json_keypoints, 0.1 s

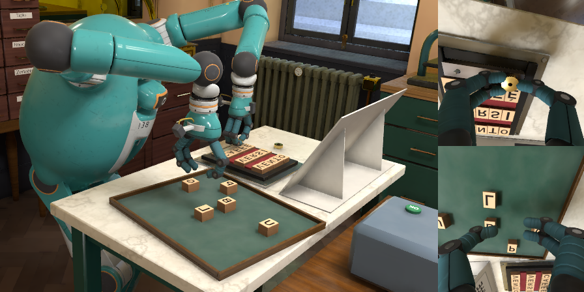R 418 -355 84, 0 0 -100, -92 39 0, 38, tips 0 -28 129, 12 26 131, -12 26 131. L 418 22 30, 0 1 -100, 28 96 0, 14, tips 0 17 129, 12 -15 130, -12 -14 130. Base. Camera 705 -1323 523, -23 91 -34, 96 27 6
{"right": {"points": [417.5, -354.5, 204.0, 444.4, -366.1, 84.1, 391.3, -343.4, 83.9], "thumb": [0.0, -28.4, 129.1], "index": [11.5, 26.5, 131.0], "middle": [-11.5, 26.5, 131.1]}, "left": {"points": [418.6, 21.2, 150.3, 423.0, 38.2, 30.4, 413.6, 5.7, 30.2], "thumb": [0.0, 16.7, 128.8], "index": [11.5, -14.6, 129.6], "middle": [-11.5, -13.9, 129.6]}, "base": [0.0, 0.0, 0.000]}

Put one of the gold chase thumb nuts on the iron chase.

{"right": {"points": [418.0, -354.6, 203.8, 444.9, -366.2, 83.9, 391.7, -343.5, 83.7], "thumb": [0.0, -28.3, 129.1], "index": [11.5, 26.5, 131.1], "middle": [-11.5, 26.6, 131.1]}, "left": {"points": [419.5, 21.1, 149.8, 423.7, 31.0, 29.8, 414.9, 12.8, 29.7], "thumb": [0.0, 9.3, 125.8], "index": [11.5, -7.7, 126.8], "middle": [-11.5, -8.8, 127.5]}}
